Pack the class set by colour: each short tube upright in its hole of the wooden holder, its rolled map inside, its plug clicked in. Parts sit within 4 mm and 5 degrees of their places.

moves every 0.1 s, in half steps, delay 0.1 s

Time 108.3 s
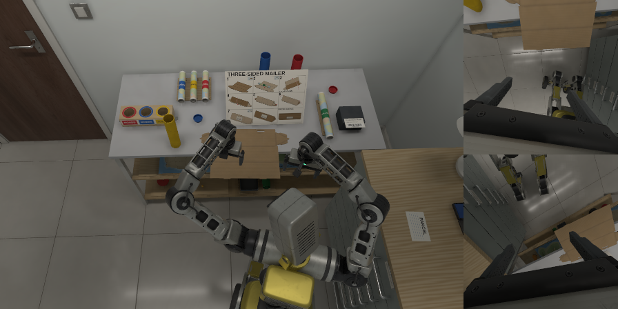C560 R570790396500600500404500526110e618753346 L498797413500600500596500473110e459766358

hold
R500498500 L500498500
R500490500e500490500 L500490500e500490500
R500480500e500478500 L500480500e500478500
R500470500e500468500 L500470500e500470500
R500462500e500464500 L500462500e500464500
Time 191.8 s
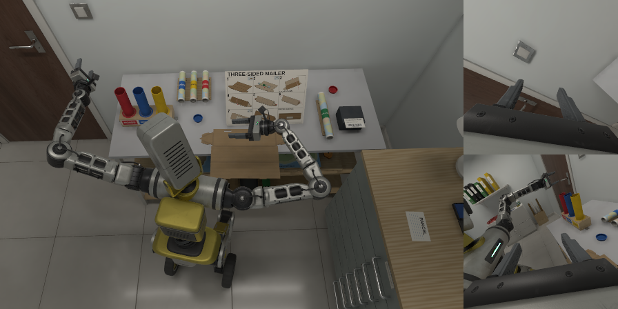C560 R501794450403521509514524596080e588796383 L331783533480504598528596502068e335783408

L516484526527494524500
L514486522525494520500
L507490517522494518500
L509490519522494518500
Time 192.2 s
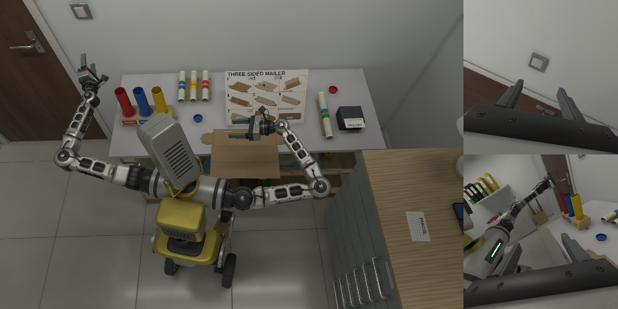C560 R501794450403521509514524596080e588796383 L334780538477481595511597522068e335811418

L517486522524496522500
L524488525524496525500
L539494525519496528500
L556500525508500533500
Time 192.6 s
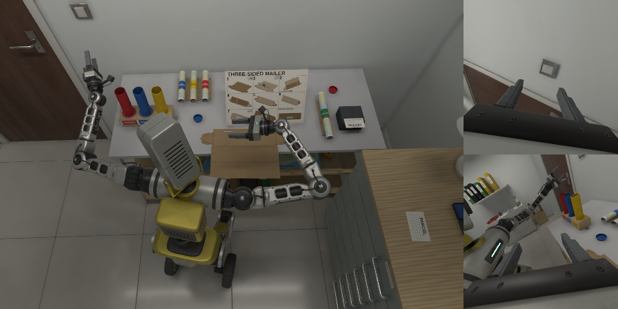C560 R501794450403521509514524596080e588796383 L338777543478462590493592538068e343828429

L571508521492504531500
L580514518482506529500
L580518515477506528500
L580524515474506526500
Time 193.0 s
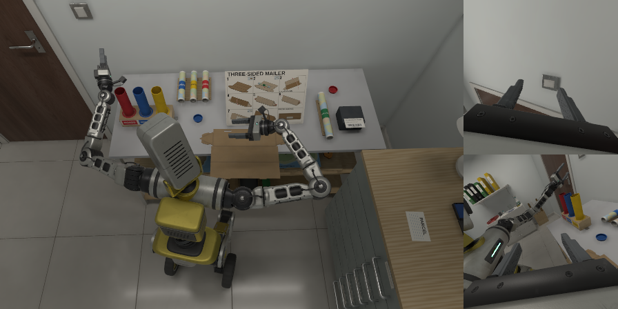C560 R501794450403521509514523596080e588796383 L355779547490464593472591532068e343823431

L578526514473506525500
L578524514473506525500
L581524514473506527500
L582524512473508527500
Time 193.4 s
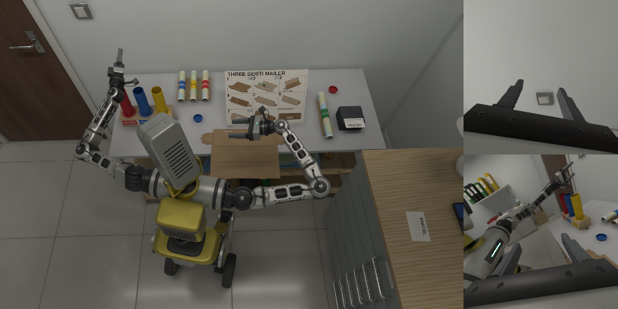C560 R501794450403521509514524596080e588796383 L372784551499483598456588515068e343815435

L580524512474508526500
L578524514474506526500
L580524512474506526500
L578522511474506526500
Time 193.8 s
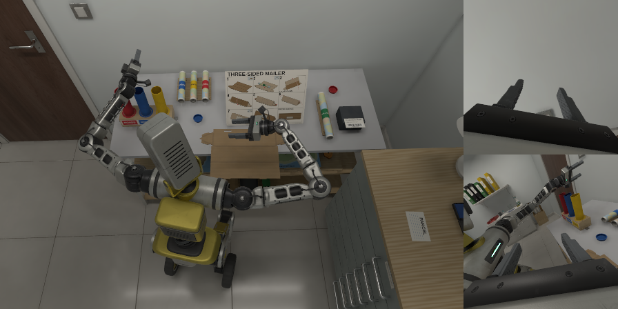C560 R501794450403521509514524596080e588796383 L390790554506503600439579501068e349812444

L578522511474506526500
L578522511474506526500
L578524511474506526500
L577524509474506526500
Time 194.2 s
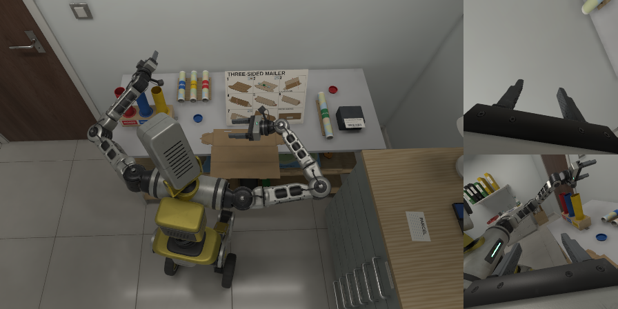C560 R501794450403521509514524596080e588796383 L407795556507524597424565489068e360808455

L579530507476508527500
L582538502477508528497
L585550494479508529497
L585558487483508527497
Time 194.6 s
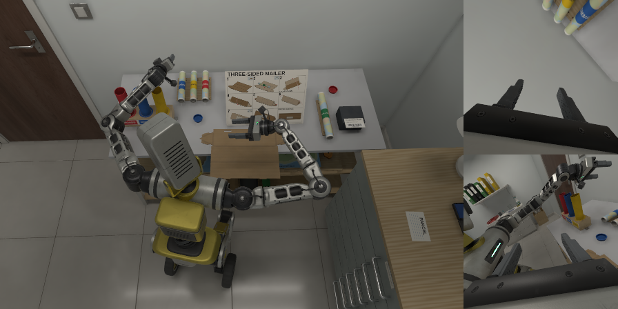C560 R501794450403521509514524596080e588796383 L426802557505543590412544484065e374804463

L579566482487508525500
L575574477490508525500
L572576475493508524500
L571576472494510523495
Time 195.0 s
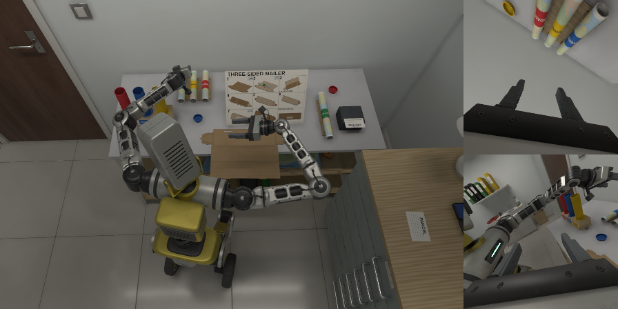C560 R501794450403521509514524596080e588796383 L443818553501552585404524486063e386807468

L570578471494510523500
L566580473495508521500
L559584476496508519500e551522507
L548588480496506517500e540522502
